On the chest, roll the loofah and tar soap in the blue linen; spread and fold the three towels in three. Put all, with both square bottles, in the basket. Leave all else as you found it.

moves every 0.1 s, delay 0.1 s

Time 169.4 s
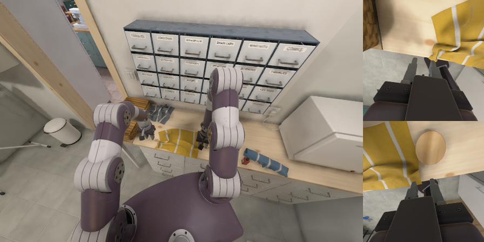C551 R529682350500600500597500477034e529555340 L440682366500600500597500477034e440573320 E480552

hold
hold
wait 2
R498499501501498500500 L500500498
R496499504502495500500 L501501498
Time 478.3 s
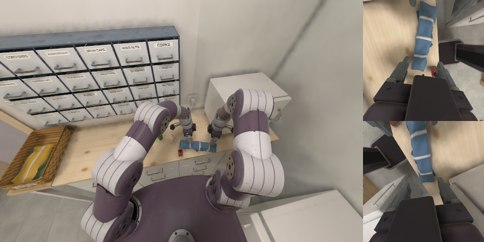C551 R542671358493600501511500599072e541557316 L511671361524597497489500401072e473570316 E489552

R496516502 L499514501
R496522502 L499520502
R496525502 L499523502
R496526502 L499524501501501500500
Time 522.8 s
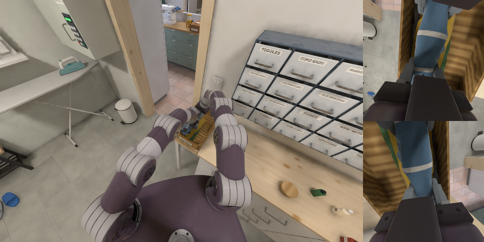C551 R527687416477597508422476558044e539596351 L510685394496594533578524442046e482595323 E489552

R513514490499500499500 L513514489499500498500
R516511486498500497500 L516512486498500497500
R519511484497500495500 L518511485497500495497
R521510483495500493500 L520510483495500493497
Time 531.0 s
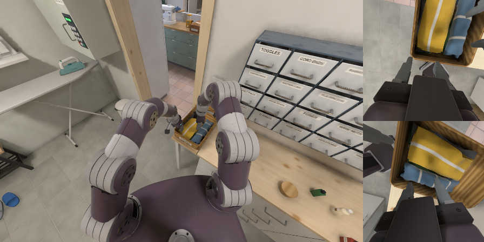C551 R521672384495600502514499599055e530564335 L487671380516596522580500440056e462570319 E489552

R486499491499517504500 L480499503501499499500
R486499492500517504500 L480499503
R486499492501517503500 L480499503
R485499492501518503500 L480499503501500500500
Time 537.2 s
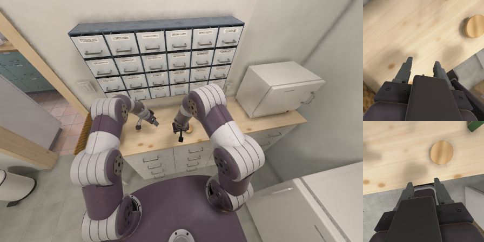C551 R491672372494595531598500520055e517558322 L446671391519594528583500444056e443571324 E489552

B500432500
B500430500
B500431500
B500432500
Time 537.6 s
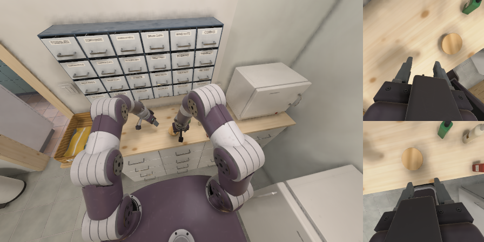C551 R491672372494595531598500520055e513558321 L446671391519594528583500444056e438571323 E489552

B500433500
B500436500
B500440500
B500445500
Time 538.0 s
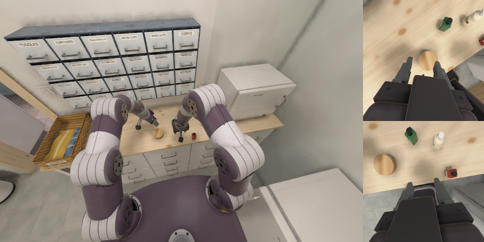C551 R491672372494595531598500520055e515558321 L445671391519594528583500444056e441571323 E489552

B500451500
B500457500
B500464500
B500473500
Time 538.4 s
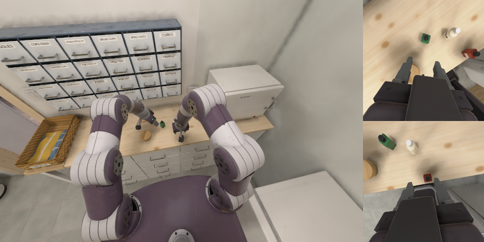C551 R490672372494595531598500520055e513558321 L445671391519594528583500444056e439571323 E489552

B500480500
B500489500
hold
hold
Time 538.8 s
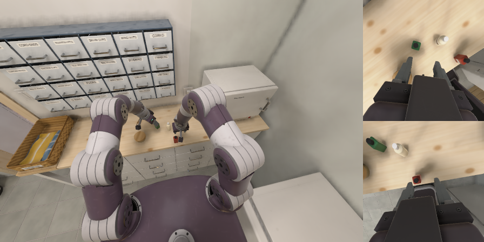C551 R490672372494595531598500520055e511558321 L445671391519594528583500444056e437571323 E489552

hold
hold
hold
E501500
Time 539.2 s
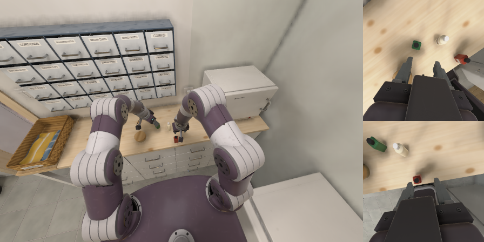C551 R491672372494595531598500520055e513558321 L446671391519594528583500444056e439571323 E489552

E513500
E533500
E548500
E543500
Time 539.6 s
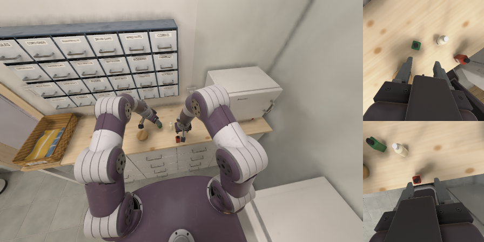C551 R498672372495595531599500515055e517558320 L453671393520594527580500440056e443571326 E491552

hold
hold
hold
hold
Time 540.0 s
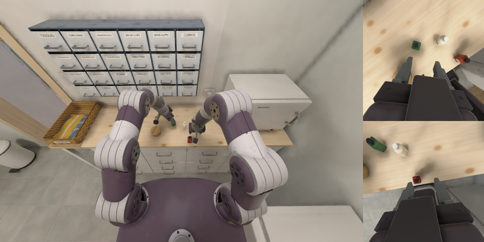C551 R517672370500595531600500500055e529558316 L477671398524594524570500429056e456571332 E500552

hold
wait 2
R498502499 L500502503500501500500
R496505499501500500500 L501506507500502500500
R494510500 L501513513500504500500
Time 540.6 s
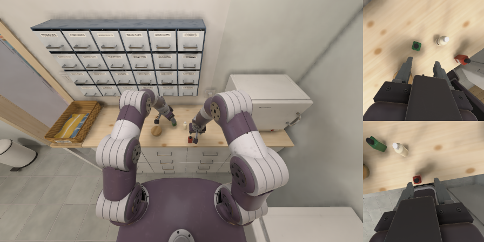C551 R517673370500595531600500500055e528559316 L477672399524594524569500428056e456572333 E500552

R492514501502500500500 L502517517500505500500
R492518501502500500500 L503520518501505500500
R492519501502500500500 L504521515501504500500
R493520501 L504521512
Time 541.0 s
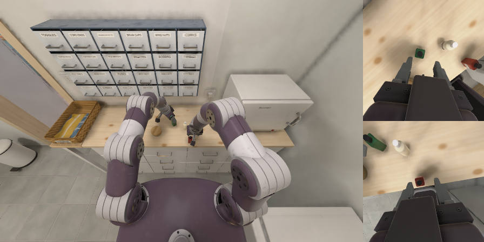C551 R513681371500594534600500500055e526568315 L478681407526594521563500423056e457585340 E500552

R494522501 L505522510501501499500
R495524502 L506523509
R496526502 L506525506
R497527501 L504525503
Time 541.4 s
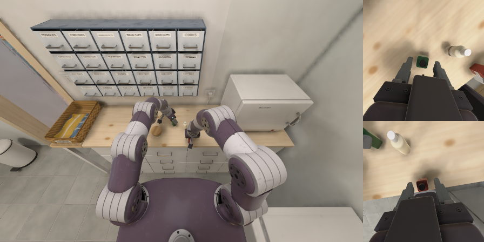C551 R511692372501594534600500500055e524579318 L480692411527594521562500422056e458597344 E500552

R499525500 L502523501
R500519499 L501518499
R500511499 L500511499
R500505499
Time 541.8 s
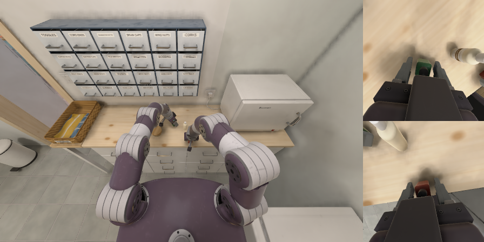C551 R510701372500594534600500500055e524587318 L481700412527594521563500422056e458604345 E500552

L500500499
hold
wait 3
R501499499
L501498499
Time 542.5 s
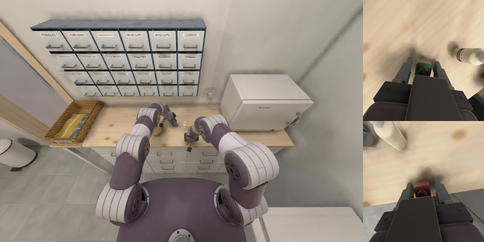C551 R511702372500594534600500500055e524588319 L481700412527594522563500422056e458604345 E500552

R501499499
hold
hold
hold
R500499499500500500496 L500499499500500500496
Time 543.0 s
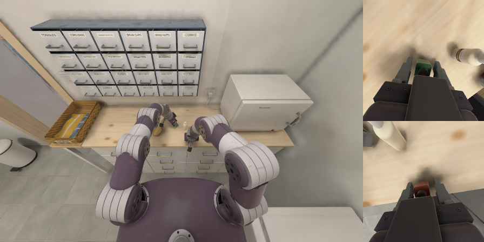C551 R511702372500594534600500500055e524588319 L481700412527594522563500422056e458604345 E500552

hold
R500499499500500500496 L500499499500500500496
hold
R500500499500500500496 L500499499500500500496
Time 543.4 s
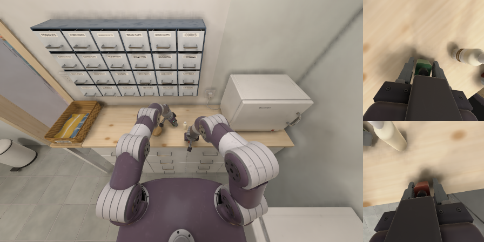C551 R511702373500594534600500500047e524588319 L481700412527594521563500422048e458604345 E500552

hold
R501499499500500500496 L500499499500500500496
hold
R500499498501500500496 L500499498500500500496
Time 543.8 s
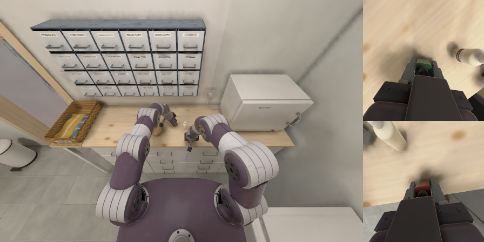C551 R511702373500594534600500500039e524587319 L481700412527594521563500422040e458605345 E500552

hold
R500499499500500500496 L500499499500500500496
L500499499
L500499499500500500496
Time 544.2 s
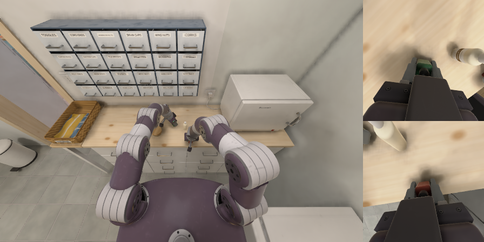C551 R511702372500594534600500500036e524588318 L481700412527594521563500422036e458604345 E500552

hold
hold
R500493499 L500494499
R500486499 L500487499
R501476499 L500478498
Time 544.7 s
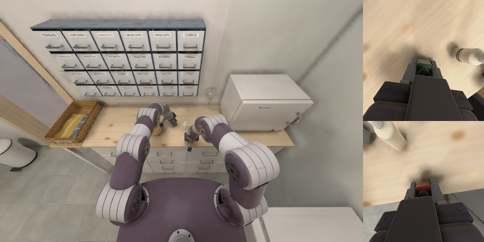C551 R511700372500594534600500500036e524585318 L481699412527594521563500422036e458602344 E500552

R502469500 L500471497500499500500
R505469502 L499470495500496500500
R508471504 L497471492500493500500
R512474505 L496474490500489501500
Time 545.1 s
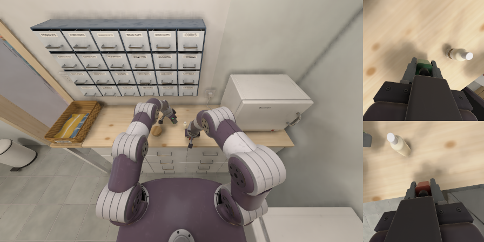C551 R512689373500594535600500500036e525576318 L481689411526594522565500424036e458594343 E500552

R516477506 L496477488499485501500
R516483506 L496481487499483500500
R515488506 L497487487500484500500
R513492506 L497491487500486500500
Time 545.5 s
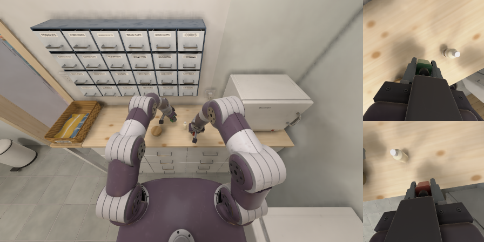C551 R518679376500594534600500500036e528566320 L479679406521594527579500439036e459581338 E500552

R512494505 L497493488500486500500
R512494504 L497494488500486500500
R511495504 L498495488499487500500
R510495505 L498496488499487501500
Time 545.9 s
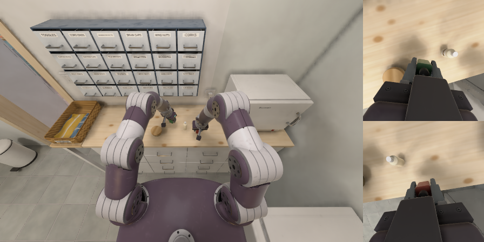C551 R524676379500594534600500500036e532563322 L477676401514594532592500460036e461573333 E500552

R510496504 L498496488500486501500
R510496504 L498496488500486500500
R510497503500501500500 L498496487500486500500
R509497503 L498497487500486500500
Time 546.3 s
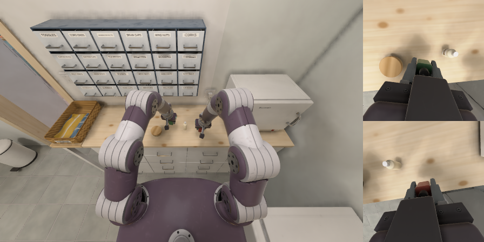C551 R528675382500594534600500500036e535562324 L476675396507594534598500480036e463569330 E500552

R508498503 L498498488500487500500
R506498502 L499499491500490500500
R504498502 L499499493499493500500
L499499496499496500500
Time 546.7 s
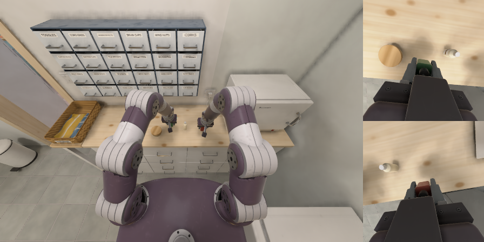C551 R532675383500594534600500499036e536562326 L476674392501594535600500497036e464568328 E500552

hold
L500499499
hold
hold
B500503500
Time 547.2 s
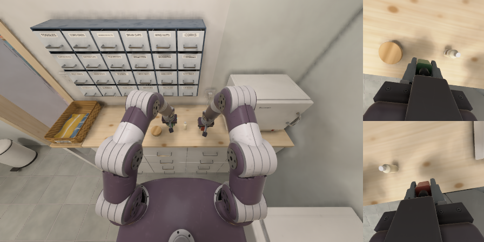C551 R532675384501594534600500499036e536562326 L476674391500594534600500499036e464568328 E500552

B501507500
B502512500
B502518500
B503524500
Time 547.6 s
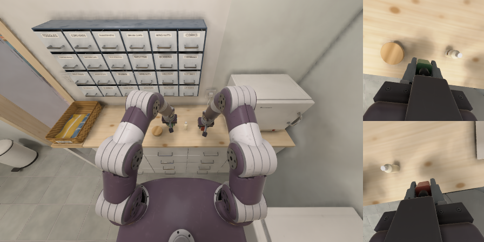C551 R531675384500594534600500499036e534562326 L475674392500594534600501499036e462568328 E500552

B503529500
B504533500
B505537499
B505542499
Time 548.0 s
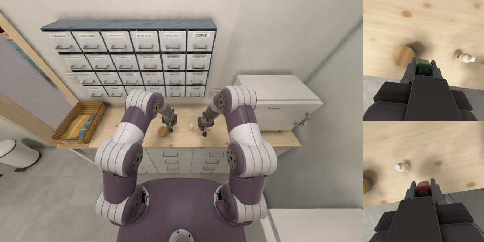C551 R532675384500594534600500499036e534562326 L475674392500594534600500499036e462568329 E500552

B505546500
B506551500
B507555500
B507558499
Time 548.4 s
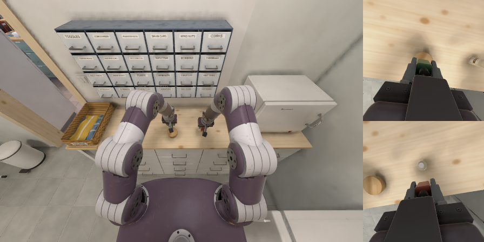C551 R532675384500594534600500499036e532562326 L475674391500594534600500499036e460568329 E500552

B507561499
B507564500
R499499498 B508567500
B508569500
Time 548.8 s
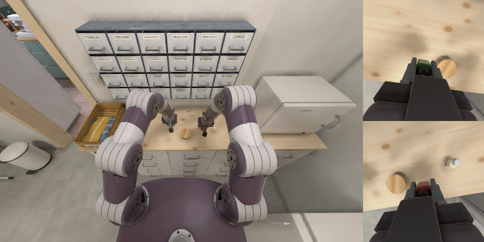C551 R532675384500594534600500499036e532562326 L475674391500594534600500499036e460568328 E500552

B508569499
B509571499
B509573500
B508573500
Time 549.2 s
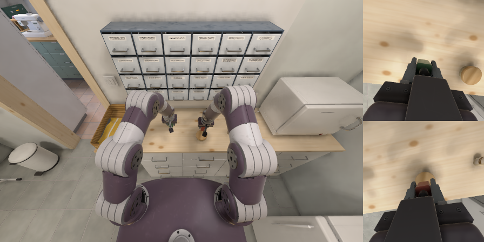C551 R532675384500594534600500499036e532562326 L475674391500594534600500499036e460568329 E500552

B508573499
B509574499
B509573500
B509572500
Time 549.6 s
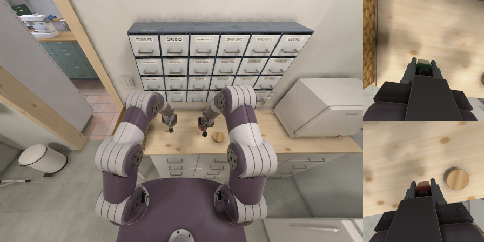C551 R532675384500594534600500499036e532562326 L476674392500594534600500499036e460568329 E500552

B508570499
B508568499
L501498498501500500500 B508567500
B508563500
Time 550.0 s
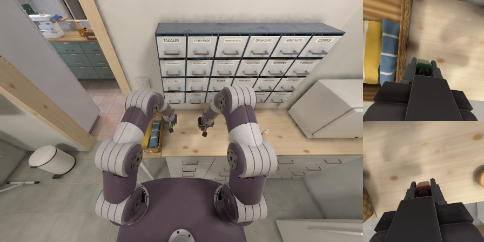C551 R532675383501594534600500499036e536562325 L476674391500594534600500499036e464568328 E500552

L501499499 B507562499
B507558499
B507555500
B506551500
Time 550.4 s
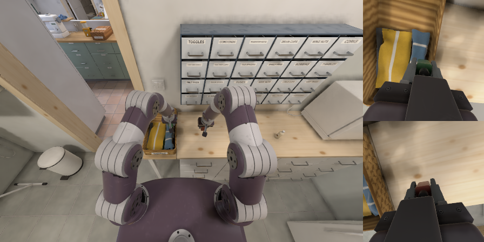C551 R532675384501594534600500499036e534562326 L476675391500594534600500499036e462568328 E500552

B505547500
B505543500
B505539499
B504534499
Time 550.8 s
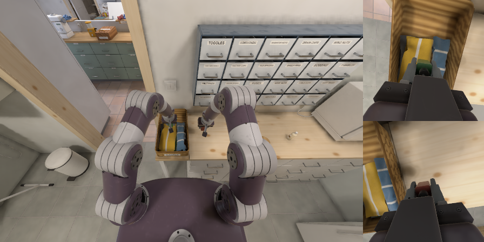C551 R532675384501594534600500499036e537562326 L476675391500594534600500499036e465568328 E500552

B503529500
B503524500
B503519500
B502514500
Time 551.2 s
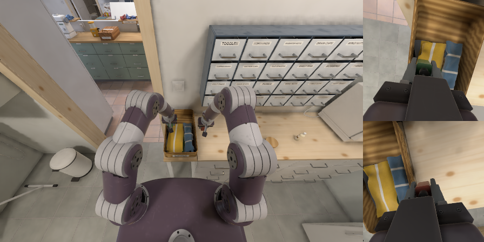C551 R532675384501594534600500499036e537562326 L476675391500594534600500499036e465568328 E500552

B501508500
hold
hold
hold
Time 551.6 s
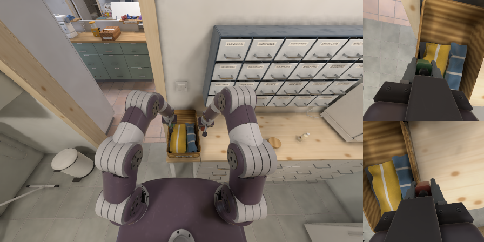C551 R532675383501594534600499499036e537562325 L476675391500594534600500499036e465568328 E500552

hold
hold
hold
L501499504
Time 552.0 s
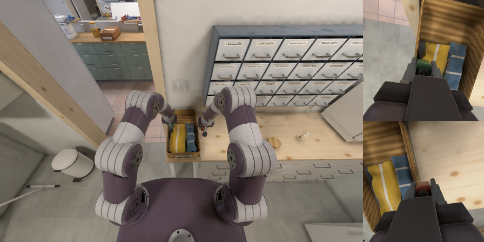C551 R532675384501594534600500499036e536562326 L476675391500594534600500499036e464568328 E500552

L504499511
L506501521
L507502529500499500500
L507504531
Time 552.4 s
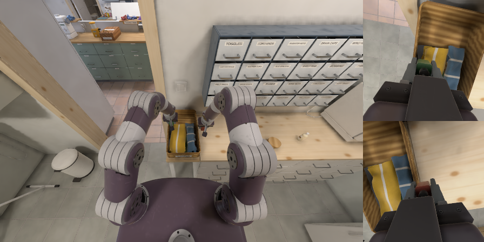C551 R532675384501594534600500499036e536562326 L477675397500594534600500499036e465571331 E500552

L507505529
L506506527
L505507526
L504512525
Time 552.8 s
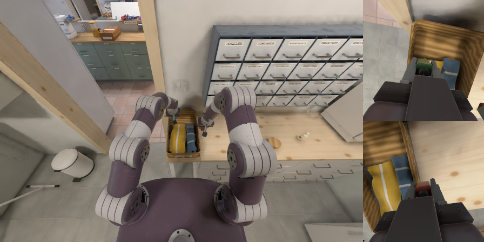C551 R532675383501594534600500499036e536562325 L480678410500594533600500500036e467581337 E500552

L504518524
L503523519
L501527512
L500528506
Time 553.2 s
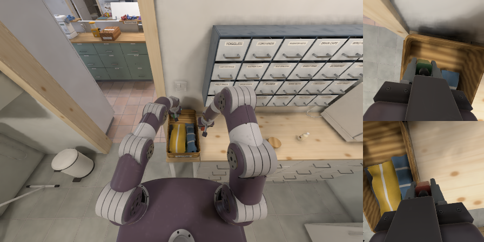C551 R532675383501594534600500499036e536562325 L482686420500594533600500500036e467597343 E500552

L500528501
L500522499
L499514498
L499506498
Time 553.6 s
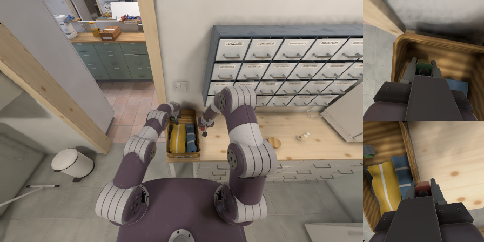C551 R532675383501594534600500499036e536562325 L482698422500594534600500500036e468610344 E500552

hold
hold
L500501499500500500514
hold
hold
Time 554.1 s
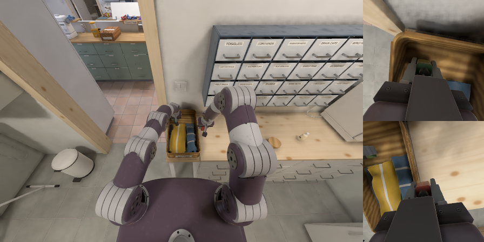C551 R532675384501594534600500499036e536562326 L482699423500594535600500500036e468610345 E500552

hold
hold
hold
hold
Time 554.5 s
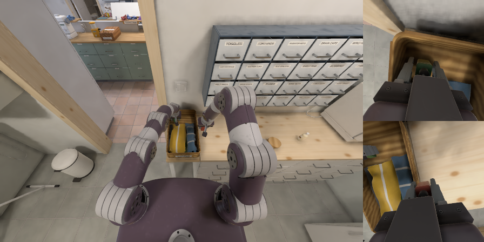C551 R532675384501594534600500499036e536562326 L482700422500594534600500500050e468611344 E500552

L499498498
hold
hold
hold
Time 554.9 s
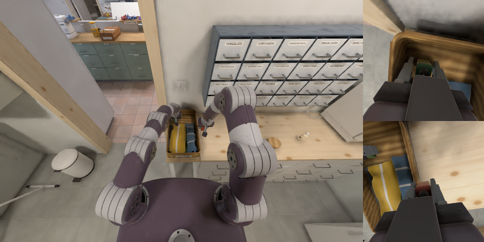C551 R532675383501594534600500499036e536562325 L482699422500594534600500500050e468611344 E500552

L500493498
L500486498
L500475497
L499467495
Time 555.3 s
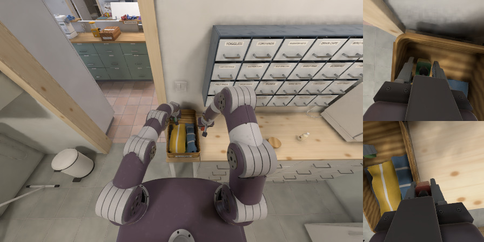C551 R532675383501594534600500499036e536562325 L482696422500594534600500500050e468608344 E500552

L498464492
L495466488
L489471485498499500500
L483477482497499500500
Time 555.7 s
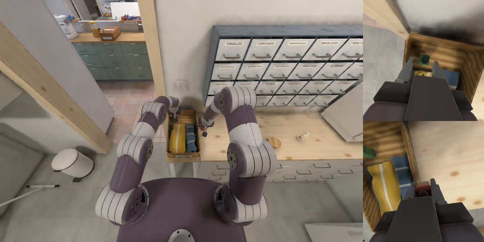C551 R532675383500594534600500499036e536562326 L480680418500594534600500501050e466589341 E500552

L476482478496500500500
L471486477495500500500
L470490476495500500500
L470493476495500500500
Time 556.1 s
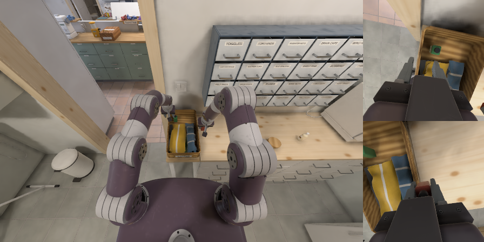C551 R532675383500594534600500499036e536562326 L470674409500596530600500501050e461580338 E500552

L471494477496500500500
L471496476496500501500
L471497477496500501500
L472497477496500500500
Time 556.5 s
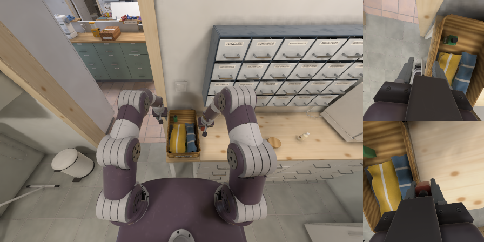C551 R532675384501594534600500499036e536562326 L456672399500597524600500501050e453570333 E500552

L478498482
L485499488498500500500
L492500494
L498499497
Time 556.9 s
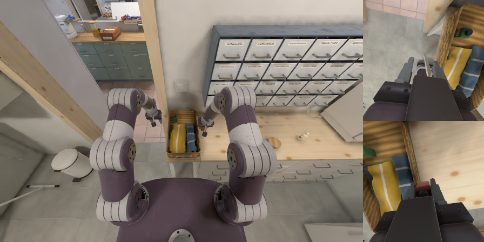C551 R532675384501594534600500499036e537562326 L450672394501598521600499501050e449568331 E500552

hold
hold
R494499500
R487499502
